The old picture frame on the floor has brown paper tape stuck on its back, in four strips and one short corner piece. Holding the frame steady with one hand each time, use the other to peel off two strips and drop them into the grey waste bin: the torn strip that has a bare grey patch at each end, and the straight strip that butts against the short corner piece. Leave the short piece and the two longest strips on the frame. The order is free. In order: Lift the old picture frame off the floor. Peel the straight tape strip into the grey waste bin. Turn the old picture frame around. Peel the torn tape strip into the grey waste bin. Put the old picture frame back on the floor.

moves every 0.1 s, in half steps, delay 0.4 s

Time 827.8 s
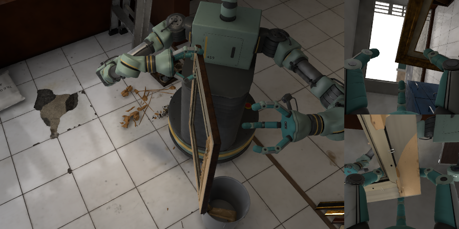C553 R515684443600498507494436577075t500455646i537524646m459522647e426732479 L552672371400495494492581558107t500561647i554469646m447470647e643713426

R470478391542516500500 L512504556464514508500
R472480393540518498500 L508504555464514508500
R472482400541520496500i464472482 L508502557464514508500
R473482402541520496500 L506504556464512510500
R474482406542520494500t500530492i461473482m541482482 L506504556464512510500
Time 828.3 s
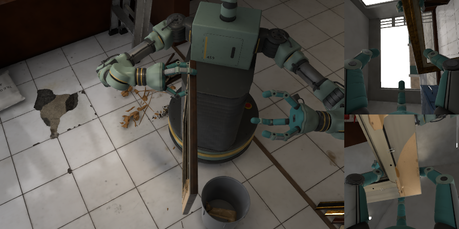C553 R509681420600500497501415553075t500455646i539523646m460523646e430722473 L559673381401488505490593536107t500561647i554469646m447469647e648720429

R477482410542520494500 L505504554464512510500
R478484414540522493500 L507502554464514508500
R479486418540522491500i460475482m539481483 L504502556464514508500
R480488429541522489500 L504502556464514508500
R483488438543522488500i459477482m538481483 L504504556464512510500
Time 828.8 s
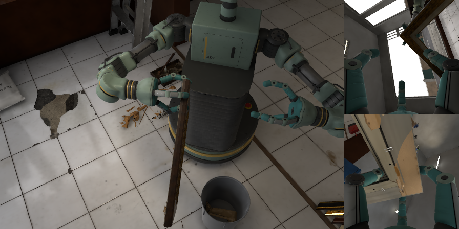C553 R503678399599499485503403524075t500455646i542521646m463524646e436714467 L560675392403485516487598514107t500561647i554469646m447469647e650725430

R487490452544520486500 L504504556464512510500
R491492462542520486500i458478482m536480484 L506504556464512510500
R491494468543520484500 L506502556464512508500
R492494472543520484500t500530492i458479482m535479484 L504502556464514508500
R492494477543520482500 L505502554464514508500
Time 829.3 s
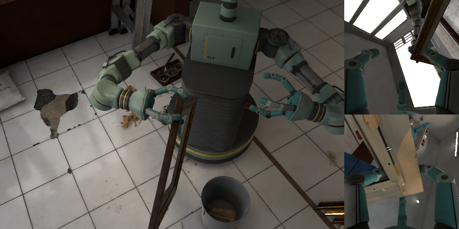C553 R499676383596500470498400494075t500454646i543520646m465525646e441708463 L562676402405484529481598490107t500561647i554469646m447469647e650728431

R495494482543518482500i457480482m535478484 L505502554464514510500
R496492486544518478500 L507502554464512510500
R498490491544518478500 L506502556464512510500
R499490498545518476500i456481482m534477484 L506502556464512510500
R499490502545516476500 L504504556464512508500
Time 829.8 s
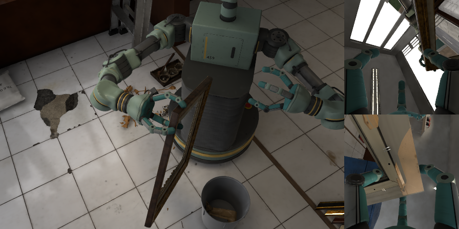C553 R497676375591500458485407467075t500454646i543520646m465525646e440707464 L563677413409487540473591469107t500561647i554469646m447469647e650730431

R501492504540514477500e488502511 L504504556464512508500
R501492504533512481500i455483482m534475484e491500508 L505502554464512508500
R499494504523508486500 L504502547469512507500
L503500539475510505500
Ri454483481m533474484 L501500525484506504500e489506495
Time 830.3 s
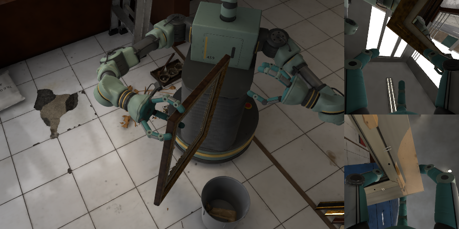C553 R497675373585501447467423446075t500454646i543520646m465525646e436706467 L564678424414493550464579450107t500561647i554469646m447469647e650731431

hold
R501494502506500495500
hold
Ri454484481m533473484
hold
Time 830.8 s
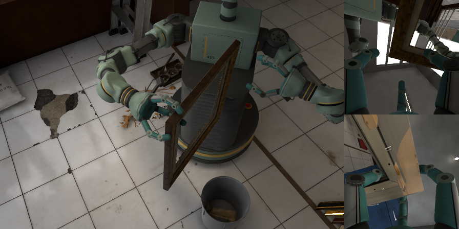C553 R497675373583501444460431440075t500454646i543520646m465524646e435707468 L565679432417499556458567439107t500561647i554469646m447469647e649731430

R499496504507500496500
hold
Ri454485481m533472483
L499496504
hold
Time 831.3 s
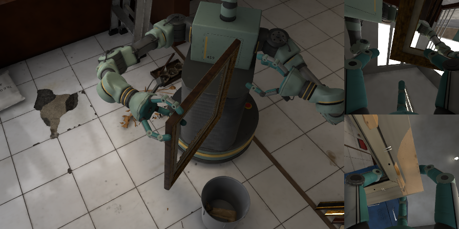C553 R497674373583501444459431440075t500454646i542521646m464524646e435707467 L565679432417499556458567439107t500561647i554469646m447469647e648731430

hold
hold
Ri454486481m532472483 L480490519502498499500
L460482534504494499500
L444476548507492498500
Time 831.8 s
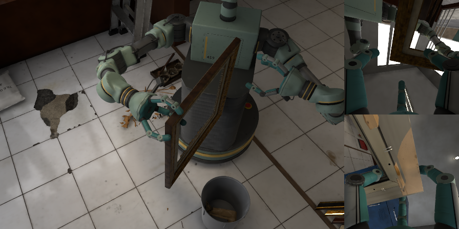C553 R497675373583501444459432439075t500454646i542521646m464524646e435707468 L565679432417499556458567439107t500561647i554469646m447469647e648731430

L438476552507492498500
L432480553
Ri455485481m534471483 L428486551
R501496502 L432492546
L440494540t500497500i497501500m503501500
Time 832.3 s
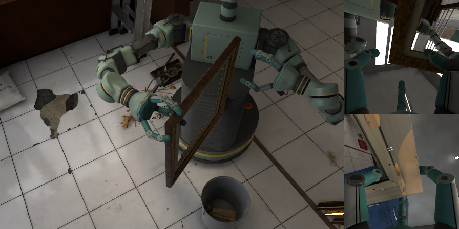C553 R497675373583501444459432439075t500455646i540522646m462523646e435707468 L558676437415498553460569440107t500561647i554469646m447469647e647730429

L457496531t500493500i490506500m510506500
L470498522t500498500i497501500m502501500
Lt500492500i488507500m512507500
Lt500502500i503498500m497498500
hold
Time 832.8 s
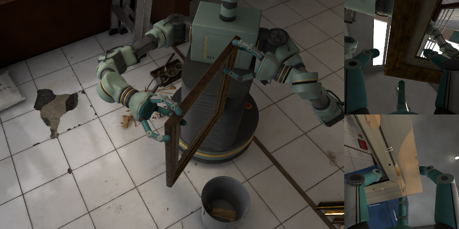C553 R497675373583501444459432439075t500454646i540522646m462523646e435707468 L545675446415498553461570440100t500558647i551471646m450471647e640728425

Lt500501500i497502500m499500500
Lt500489500i490506500m500500499
Rt501530492i455486481m535471482 Lt500487500m499500500
Lt500489500i495503500m499499500
Lt500496499i493505499m509505500
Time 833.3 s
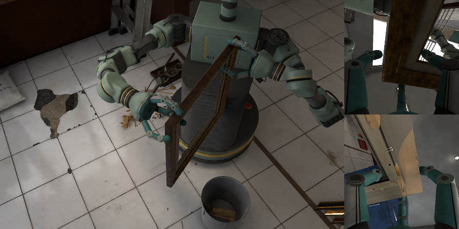C553 R497675373583501444459432439075t500454646i540522646m462523646e435707468 L543675447415498553461570440096t500557647i548472647m452472647e639728425

Lt500482496i475516493m528516495
Lt500469491i460525482m542524486
Lt500465489i456526478m544525482
Lm541523483
Li454524478m539523484
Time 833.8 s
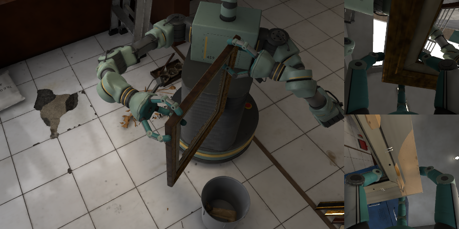C553 R497675373583501444459432439074t500454646i540523646m462523646e435707468 L543675447415498553461570440081t500548646i540477647m456474647e639728425

hold
Rt501530492i456486482m534472483
L501498502502498499500
hold
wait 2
L501498502498498499500m540522484
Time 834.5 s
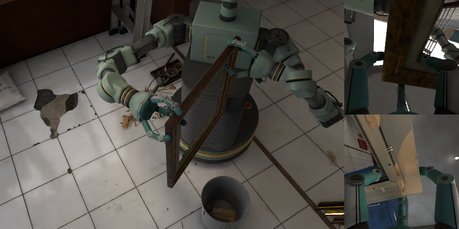C553 R497675373583501444459432440074t500454646i539523646m462522646e435707468 L543675447415497553460569440077t500546646i540478646m459476646e638728425

L501498502495498503500
L501498502493498504500
L499496502492498506500i455526478
L499496502493498504500
Li457527478m542520483
L501496502
Rt501529492i457484482m534471482 Li458528478m543518484
hold
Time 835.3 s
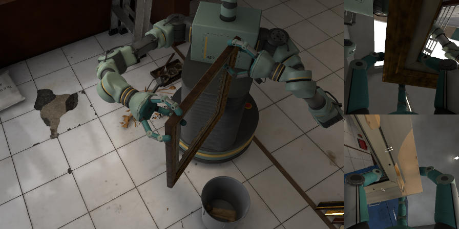C553 R497675373582501443459431440074t500454646i539523646m462523646e435707468 L543675447415497553459566438076t500545646i539477646m457478646e638729424

hold
R501498504500498500500t501527495i465485490m530478490
Rt501509501i475493497m517483497 Li458529477m543517484
Rt501489505i502505505m493500505
Rt500472502i524513502m476513502
Rt500469499i532516499m471519499
Li458530476m543515484
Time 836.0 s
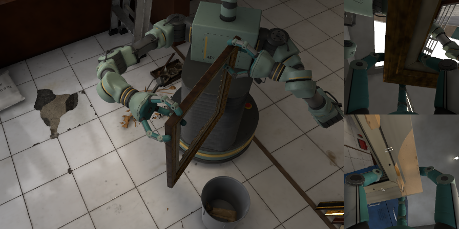C553 R497675373583500444460431440075t500454646i539523646m461523646e435707467 L543675447415497553459566437076t500546646i538477646m457478646e638729425

Rt500489497i515507496m487509496
R499498502t500496499
Li460531477m545513485
Rt500498500
hold
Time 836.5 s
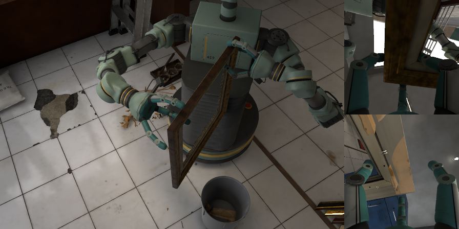C553 R497675373583501444460431439140t500421648i567539648m433539648e435707467 L543675447415498552460567438076t500546646i537477646m456479646e639728425

R496496507 Lt500468490i461532477m544512485
R480496517t500501500
R462496535495500503500 Lm544511485
R443498552487500509500 Li462531478
R444500560477500514500t500507499i493496500m507496500 L498496499495500503500
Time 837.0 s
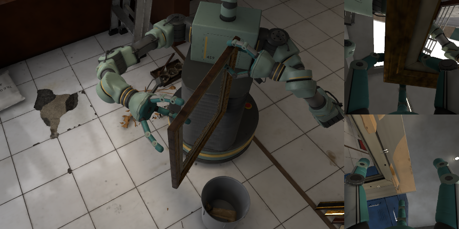C553 R497675373583501444460432439142t500417647i571541647m429541646e435707467 L543675447415498552460567438076t500546646i537477646m456479646e639728425

R462500557469500520500t500512499i489494500m511494500 L496496493498500501500m544510485
R486502546463498524500t500511500i490494500m510494500 L492496479500500500500i463532478
R506502535459498525500t500509500i491495500m510494500 L490496465503498497500
R517502528458498527500t500507500i490494500m510494500 L487498454506498495500
R520502525456498527500i490494500m510494500 L484498449508498494500
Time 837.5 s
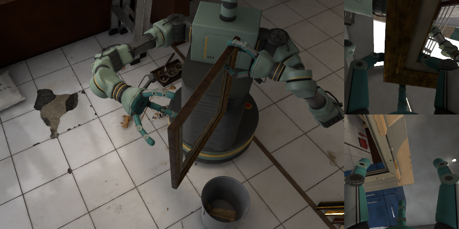C553 R488675381583500444463426445139t500422647i567539647m433539647e428709475 L543675447415498552460567438076t500546646i538477646m457478646e639728425

R522502525456498527500t500505500i490494500m510494500 L483498447508498494500m542510486
R522502525456496527500t500507500i490494500m510494500 L483496447508498494500
R522502525459496525500t500508500i490494500m510494500 L485496447508498494500
R522500525459498525500t500509500i496498500m504498500 L484496449508498494500t500463488i455526477m544526480
R523502526459498525500t500509500i496498500m504498500 L484498449508498494500
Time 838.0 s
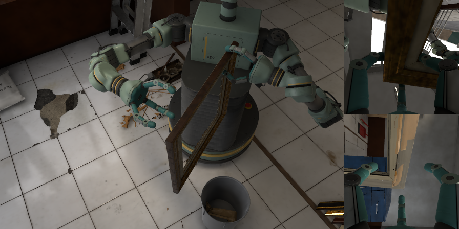C553 R489676387583500445478408468106t500436647i551530647m449529647e425713478 L540675439414498552464573442076t500546646i539478646m459476646e636727423

R522502525456498527500t500509500i497498500m503498500 L483498447510496495500
R522502525456498527500t500508500 L485496447510496495500
R522502523456498527500i488493498m512493498 L485496447508496494500
R522502523456498527500t500502500i499499500m501500500 L485496452508498494500
R524502524456498527500t500501500i501501500 L487496461506498495500
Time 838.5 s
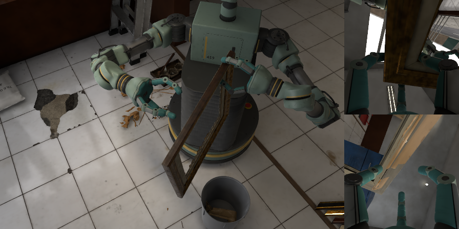C553 R494677392584499447496400496083t500448647i542524647m459524647e424715479 L537676428414499551469580449076t500546646i536476646m457478646e632725422

R523502526458498527500 L492494472503500497500
R523502526458498527500 L494496486
R522502525458498527500
R522502525457498525500
R522502525457498525500
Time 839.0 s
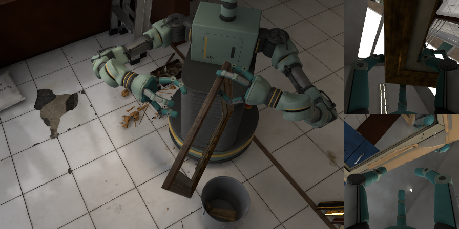C553 R498678396585498448514404526072t500454647i538522647m463522647e424718480 L533676417413499549474586456076t500546646i535476646m455478646e628722420

R523500526456498527500
R522502523458498527500
R522502523458498527500
R522502523458498527500
R523502526456498527500
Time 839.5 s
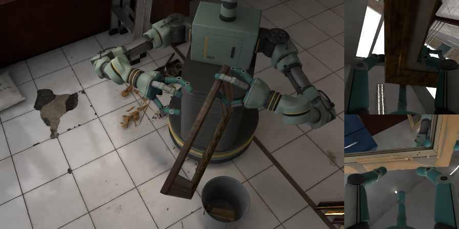C553 R502679400586499449529420552074t500455647i539522647m461522647e423720480 L533676416413499549475586456076t500546646i535476646m456478646e627721420

R522500523460498523500
R519500520467498519500
R512500514476498516500
R507498511
hold
